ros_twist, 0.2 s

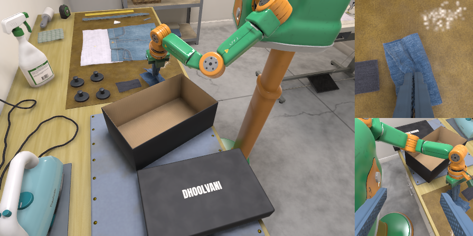R 224 -65 388, 3 73 -68, 99 -12 -8, 80. L 426 59 38, 16 -36 -92, -91 -40 0, 2. Camera 311 821 583, 1 -68 -73, -100 -5 3

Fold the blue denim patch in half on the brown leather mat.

right_twist: {linear: {x: 0.000, y: 0.000, z: 0.000}, angular: {x: 0.00, y: 0.00, z: 0.00}}
right_gripper: {position: 0.080}
left_twist: {linear: {x: 0.048, y: 0.022, z: -0.038}, angular: {x: 0.01, y: -0.03, z: 0.46}}
left_gripper: {position: 0.000}
